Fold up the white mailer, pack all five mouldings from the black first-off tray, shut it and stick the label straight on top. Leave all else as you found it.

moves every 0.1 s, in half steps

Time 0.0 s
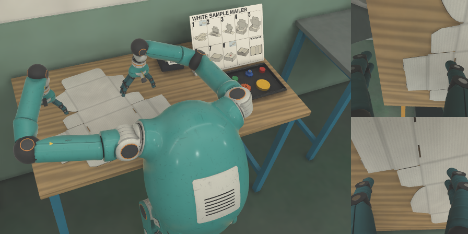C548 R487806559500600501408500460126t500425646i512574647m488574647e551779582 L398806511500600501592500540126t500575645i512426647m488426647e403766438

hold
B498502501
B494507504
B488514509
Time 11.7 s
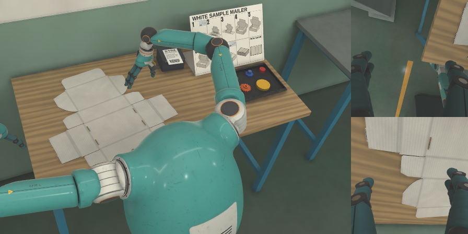C548 R489803571488599492427486433126t500425646i512574647m488574647e563733545 L376781444500600501584500554126t500575645i512426647m488426647e396734372

R500504500t500505500i500495500m500495500 L508506517498484500500t500495500i500505500m500505500
R500508500t500512500i500488500m500488500 L515512531498468498500t500488500i500512500m500512500
R498510500t500512500i500489500m500489500 L516516537498464498500t500488500i500512500m500512500
R498508500t500510499i500489499m500489499 L516514535498464498500t500490500i500511500m500511500
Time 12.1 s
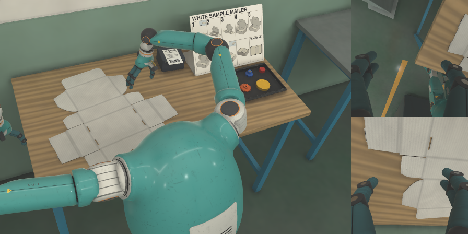C548 R489804571488599492427486433111t500435646i512563647m488563647e563734545 L379783449500600500573500569111t500565646i512437647m488437647e393740377

R500508500t500507500i500489500m500489500 L516514535498462498500t500493500i500511500m500511500e491512533
R500508500t500505500i500489500m500489500 L516514535498462498500t500495500i500511500m500511500e492506537
R500508500t500505500i500488500m500488500 L516514537498462498500t500495500i500511500m500511500
R500508500t500506500i500489498m500489498 L516516537498462498500t500494499i500511498m500511498
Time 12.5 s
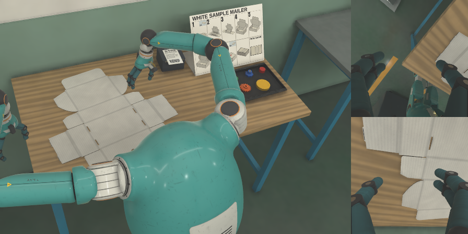C548 R489806571488599492427486433090t500443646i512551647m488551647e563735545 L382786457502600498550501587091t500557646i512449647m488449647e391744385

R500508500t500508499i500489493m500489493 L516516535498464498500t500492500i500511494m500511494e495508532
R500508500t500508499i500488487m500488487 L516516535500464498500t500492500i500512489m500512489e496500530
R502508500t500509498i500488486m500488486 L518514535500462498500t500491499i500513486m500513486
R502508500t500509495i500490490m500490490 L518514535498462498500t500491495i500511489m500511489
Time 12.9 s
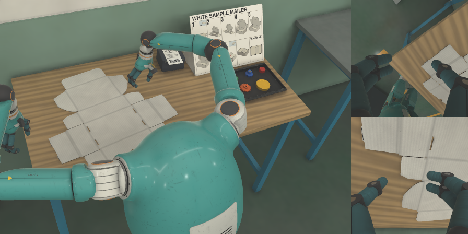C548 R489808571488599492427486433065t500452645i512534635m488534635e563736545 L386789465504600498523501597066t500548646i512465636m488465636e390746393

R500510500t500510492i500496496m500496496 L516516535498462498500t500491491i500503494m500503494
R498508500t500511488i500497499m500497499 L516514535498464500500t500491488i500502498m500502498
R500506500t500511489 L516516535498464498500t500489488i500501500m500501500
R500508500t500508496i500498499m500498499 L516516535498462498500t500491495i500502500m500502500e499498531
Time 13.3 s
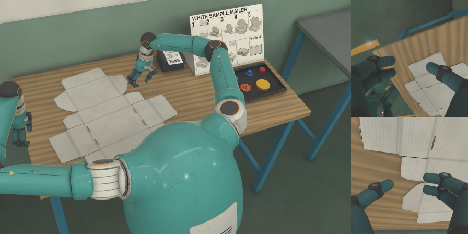C548 R489809571488599492427486433045t500467633i512529631m488529631e563736545 L389793472506600497495503600047t500535633i512470631m488470631e390750401

R500508500t500503503i500493498m500493498 L518516535498462498500t500496503i500506498m500506498e500494529
R500508500t500496502i500499500m500499500 L516512533498462498500t500503503i500501500m500501500
R500506500t500499497 L516512535500464500500t500500497
R500512500t500501495i500503501m500503501 L516518535498464498500
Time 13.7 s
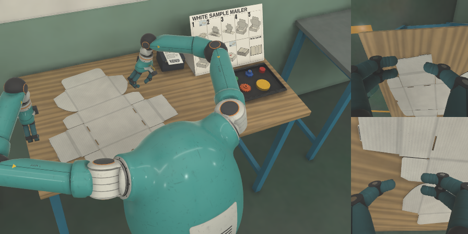C548 R489811571488599492427486433042t500467633i512526630m488526630e563737545 L393796480508600498467505594042t500532633i512473630m488473630e391750408

R500508500t500503496 L516516535498462498500t500497496
R500508500t500503499i500497499m500497499 L516514535498462498500t500498499i500503499m500503499
R500508500i500501500m500501500 L518514535500464498500i500499500m500499500
R500508500t500501500i500501500m500501500 L518514535500464500500i500499500m500499500
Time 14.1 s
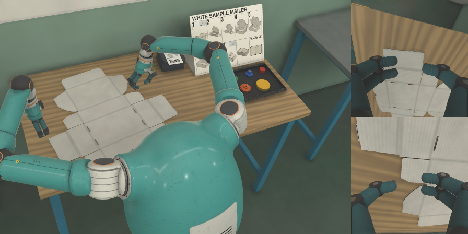C548 R489813571488599492427486433038t500471629i512526630m488526630e562738545 L397799488510599499442507581039t500529630i512474630m488474630e392754415

R500508500 L516516533498462500500
R500508500 L516516535498462498500
R500508500 L516514535498462498500
R500508500 L518514535498464498500
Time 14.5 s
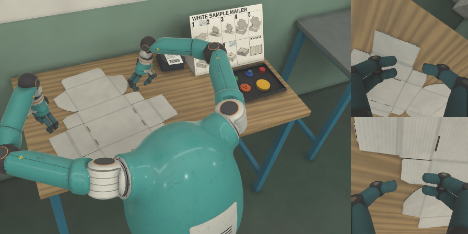C548 R489815571488599492427486433040t500471629i512528630m488528630e562739545 L401802496511599500421509561040t500529630i512472630m488472630e394756422

R500508500 L518516535500464498500
R500508500 L516516535500462498500
R500508500 L516514535498462498500
R500508500 L516514535498464498500
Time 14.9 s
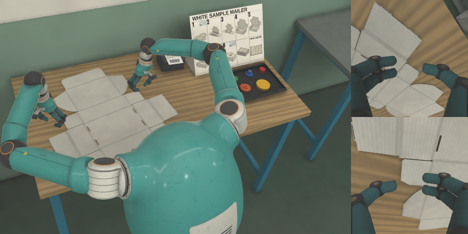C548 R489817571488599492427486433040t500471629i512528630m488528630e562740545 L404806504513599502407511536040t500529630i512472630m488472630e396759428

R502510500 L518514535498464500500
R502508500 L518514535498462500500
R500508500 L516516535500462498500
R498508500 L516516535500462498500
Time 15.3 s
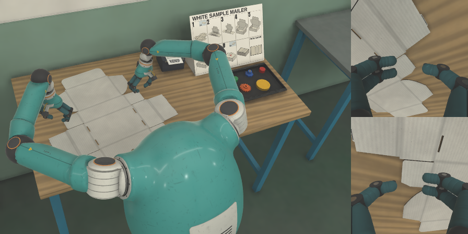C548 R489818571488599492427486433040t500471629i512528630m488528630e562741545 L408809512513599504401512509040t500529630i512472630m488472630e400761435

R500508500 L516514533498464498500
R500508500502500500500 L516514535498464498500
R500508500 L518516535498462498500
R500508500 L517520531498464500500
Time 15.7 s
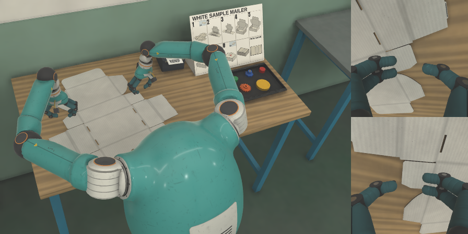C548 R489820571489599493427487433040t500471629i512528630m488528630e561742545 L412812519513599506403514480040t500529630i512472630m488472630e404763441

R500508500 L511538520500468500500
R500508500 L504554509500474498500
L500540502500486500500
hold
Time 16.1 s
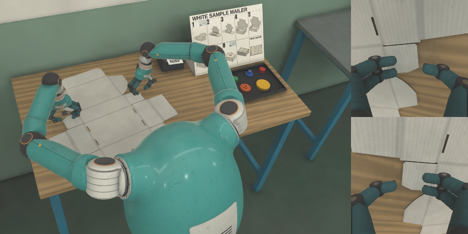C548 R489822571489599493427487433040t500471629i512528630m488528630e561743545 L413821522512599508409514462040t500529630i512472630m488472630e406767443

hold
hold
R499520494 L502520498
R498540490 L503540495
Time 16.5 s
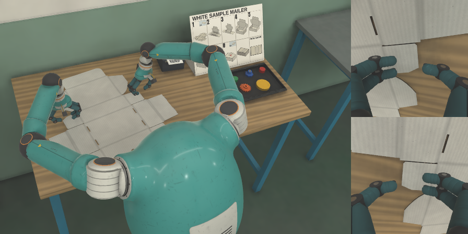C548 R489823571489599493427487433040t500471629i512528630m488528630e561744545 L413822522512599508408514462040t500529630i512472630m488472630e406768442

R499542494 L503542495498502498500
R498528500 L502530498
R500522500 L502522500500500500500
R500520500 L500518500
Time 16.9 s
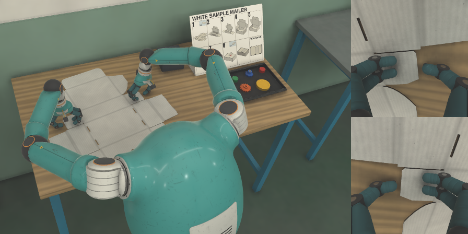C548 R489831570489599493427487433040t500471629i512528630m488528630e560748545 L414830522512599507408514463040t500529629i512472630m488472630e408771442

R500510500 L500512500
Rt500499501
hold
L502508500
Rt500499502 Lt500502502
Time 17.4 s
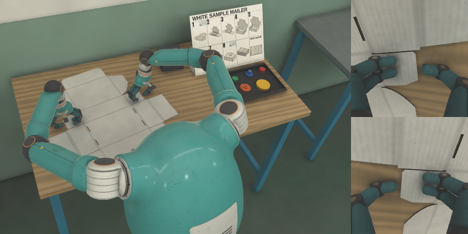C548 R489831570489599494427487433039t500472628i512528630m488528630e559748545 L413830522511599507408513462039t500528628i512472630m488472630e408771442

R493506495 L509506504
R488504490t500498502 L514504509t500502503
R485504489 L516504509
R488502490t500499502 L514502507
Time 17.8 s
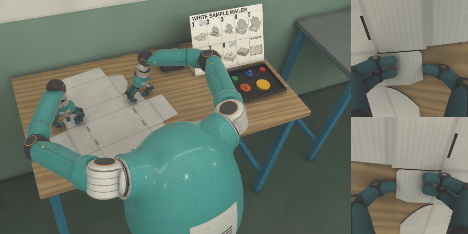C548 R487831569489599494427488433041t500470629i512528630m488528630e558748545 L416830523511599507408513462041t500530629i512472630m488472630e409771444

R490494494t500499502 L510496506
R493486495t500500502 L507486505
R493476495t500502501 L507476505t500498501
R491466496t500504500 L510466506t500496499
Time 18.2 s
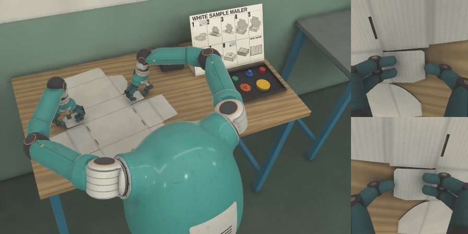C548 R486828568489599493427487433044t500467632i512528630m488528630e558747545 L416826523512599507408513462044t500533632i512472630m488472630e408770444

R486460491t500505499 L514460509
R480458486t500506498 L521460512t500494498
R473460481t500507497 L527462519t500493497
R469466478t500508497 L533466521t500492497
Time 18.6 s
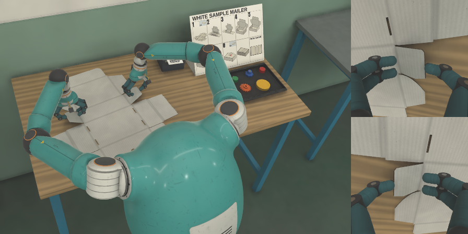C548 R483818566489599494427488433044t500467631i512528630m488528630e557742545 L420818525511599507409513462044t500533631i512472630m488472630e408766446

R464474475t500508497 L538472524t500492497
R461484472496496501500t500508498 L540482524502504498500t500492498
R462494467497484505500t500507499 L544494521503516497500
R466502465498470509500 L547502516507528494500t500496501
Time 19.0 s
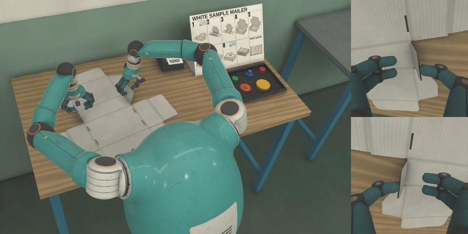C548 R475814561487599493432486428035t500476625i512528630m488528630e553740544 L428813530512599509406514469035t500524625i512472630m488472630e411764451

R469508464498464511500t500501502 L546508512509536494500
R474514465500464510500t500498504 L541514511509538494500t500502504
R477516470501464512500t500496504 L537516510509536496500t500504504
R476508477501462512500t500496503 L531508510512536497500t500504503
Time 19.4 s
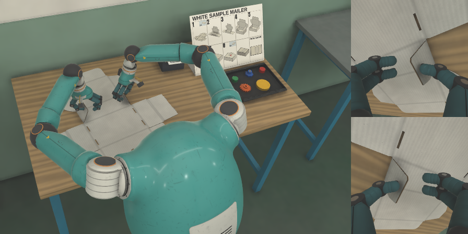C548 R469816554482598489456482412036t500475629i512528630m488528630e551742544 L436815533518598511402518497037t500526629i512472630m488472630e413766452

R483514479503462512500t500496502 L526516507512536497500t500504502
R485518481503464514500t500496502 L524520505511536495500t500503501
R490522484503466514500t500497501 L519522504514536497500t500503500
R491522488503466512500 L515522503514536497500t500502500
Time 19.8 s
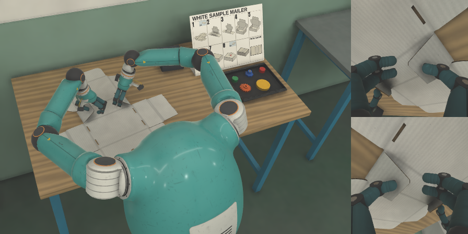C548 R466820550476596486483481403040t500471631i512528630m488528630e551746543 L441819534523596515405519526040t500529630i512472630m488472630e414769452

R495524489503464512500 L512522499514534497500
R498524490505466513500t500499499 L510524498514534499500
R499524494505468515500 L508524498514534499500
R499522496505468513500t500500499 L506524499514532499500t500500499
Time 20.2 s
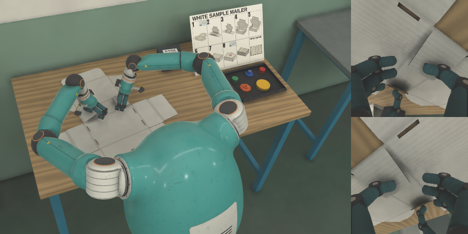C548 R466825549471594482511485402041t500470630i512528630m488528630e553751543 L443824534529594518416516551041t500530630i512472630m488472630e413772450

R499522496505470513500 L504522499512530499500t500499499
R501520496505472511500t500501500 L502520498512528499500
R502512498504484507500 L502512498508516500500
R500504500
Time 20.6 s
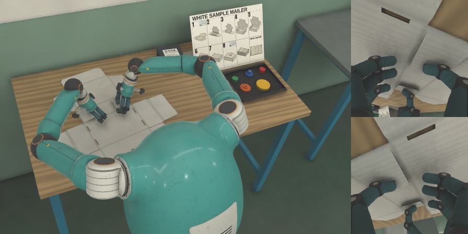C548 R466828548468593480527489404040t500470630i512528630m488528630e555755543 L444827533531593520425511565040t500530629i512472630m488472630e413775448

R500502500500500500500
hold
hold
L500502500t500499500
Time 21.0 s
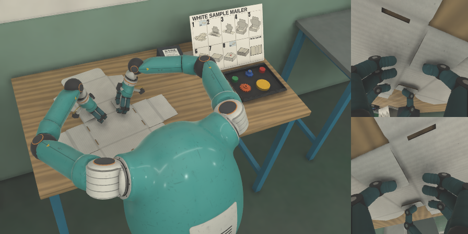C548 R466828548468593480527489404040t500471630i512528630m488528630e555755543 L444827533531593520425511565040t500529629i512472630m488472630e413775448

hold
R502502500 L500502502
hold
Rt500501499
L502502500
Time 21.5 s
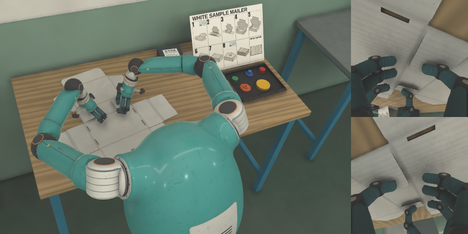C548 R466828548468593480527489404040t500471629i512528630m488528630e555755543 L443827534531593520425511565039t500528629i512472630m488472630e413775448

hold
R505480505 L493480495t500501501e495498497
R517440513 L483442489
R529414518t500499501 L471416482
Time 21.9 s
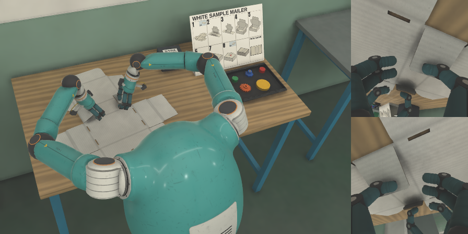C548 R468820550468593481527489404039t500472629i512528630m488528630e557752544 L441819532531593520425511565040t500529630i512472630m488472630e411773447

R542416521500504498500 L461416472498496500500
R553436519497512495500 L460436460494488499500
R560458511496522493500 L464458451492476500500
R564476500495530489500 L473476442490470500500
